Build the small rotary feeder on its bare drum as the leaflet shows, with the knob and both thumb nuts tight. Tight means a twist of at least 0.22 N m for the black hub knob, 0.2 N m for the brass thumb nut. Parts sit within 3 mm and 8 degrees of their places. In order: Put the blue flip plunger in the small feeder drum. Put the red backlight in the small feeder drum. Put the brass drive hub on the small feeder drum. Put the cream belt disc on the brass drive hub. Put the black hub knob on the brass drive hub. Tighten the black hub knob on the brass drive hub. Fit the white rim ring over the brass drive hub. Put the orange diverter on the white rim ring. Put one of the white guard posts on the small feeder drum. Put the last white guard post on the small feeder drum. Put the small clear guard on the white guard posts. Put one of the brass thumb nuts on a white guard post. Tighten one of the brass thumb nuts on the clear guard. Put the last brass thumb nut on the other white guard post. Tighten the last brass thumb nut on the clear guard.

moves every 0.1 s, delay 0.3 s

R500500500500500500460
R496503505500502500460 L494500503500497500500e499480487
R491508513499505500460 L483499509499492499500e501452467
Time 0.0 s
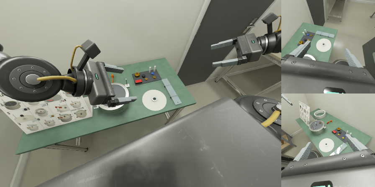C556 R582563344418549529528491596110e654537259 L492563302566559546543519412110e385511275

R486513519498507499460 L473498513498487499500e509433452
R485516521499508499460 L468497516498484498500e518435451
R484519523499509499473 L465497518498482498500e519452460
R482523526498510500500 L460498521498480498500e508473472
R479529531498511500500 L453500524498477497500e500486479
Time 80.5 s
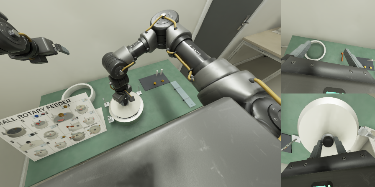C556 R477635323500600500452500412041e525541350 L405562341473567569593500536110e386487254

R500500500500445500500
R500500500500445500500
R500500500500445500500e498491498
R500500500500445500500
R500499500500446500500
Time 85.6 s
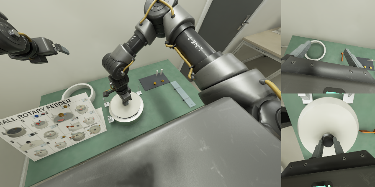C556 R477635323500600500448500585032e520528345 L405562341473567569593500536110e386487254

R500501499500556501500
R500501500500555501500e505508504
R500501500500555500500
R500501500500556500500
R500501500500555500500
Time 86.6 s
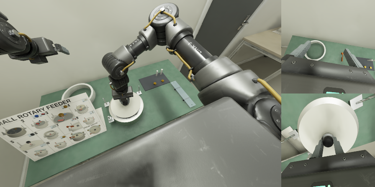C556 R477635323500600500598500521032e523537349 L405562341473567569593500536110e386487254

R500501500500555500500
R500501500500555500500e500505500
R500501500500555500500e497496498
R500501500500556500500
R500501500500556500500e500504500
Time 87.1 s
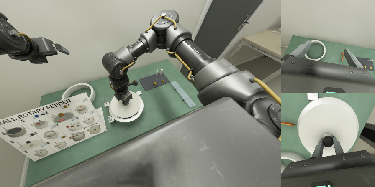C556 R477635323500600500564500423032e525541350 L405562341473567569593500536110e386487254

R500501500500555500500
R500501500500555500500e500503500
R500501500500551500500e497496498
R500501499500533500500
R500501499500512500500
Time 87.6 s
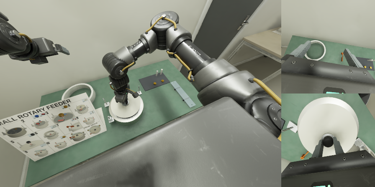C556 R477635323500600500469500405032e525542350 L405563341473567569593500536110e386487254

hold
hold
R500501499500500500510
R500501499500500500509
hold
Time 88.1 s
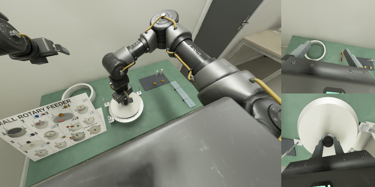C556 R477636323500600500435500424032e525541350 L405563341473567569593500536110e386487254

hold
R500500501500496500500
R500500501500477500500
R500499500500457500500e499491499
R500499500500448500500
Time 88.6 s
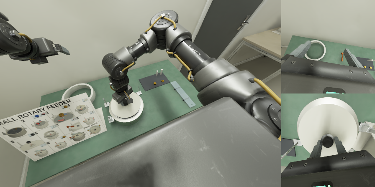C556 R477636323500600500435500424041e525541350 L405563341473567569593500536110e386487254

R500499499500446500500
R500500499500445500500e496491497
R500500500500445500500
R500500500500446500500
R500500500500445500500e498491498
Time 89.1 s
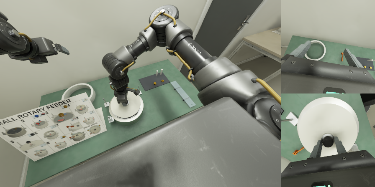C556 R477635323500600500510500401041e524538349 L405562341473567569593500536110e386487254

R501500500500445500500
R500500500500446500500
R500500500500445501500e496490496
R500499500500445501500
R500499499500446500500
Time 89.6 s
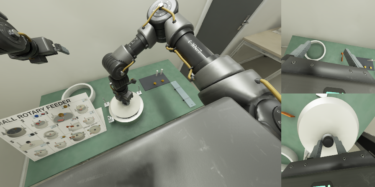C556 R477635323500600500589500455041e522533348 L405562341473567569593500536110e386487254

R500500500500446500500
R500500500500445500500e496491496
R500500500500445500500
R501500500500445500500
R500500500500445501500e496490495
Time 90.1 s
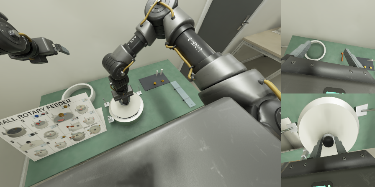C556 R477636323500600500587500550041e520529346 L405562341473567569593500536110e386487254

R500500500500446501500
R500499500500445500500
R500500499500445500500
R500500500500446500500e500500500
R501500501500445500500
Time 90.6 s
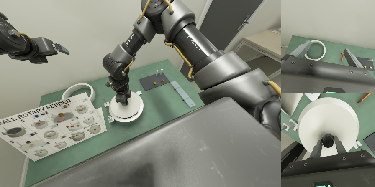C556 R477635323500600500504500600041e518524343 L405562341473567569593500536110e386487254

R501500501500446500500
R500500500500445500500e502501502
R499499499500445500500
R500500500500445500500
R500500500500445500500
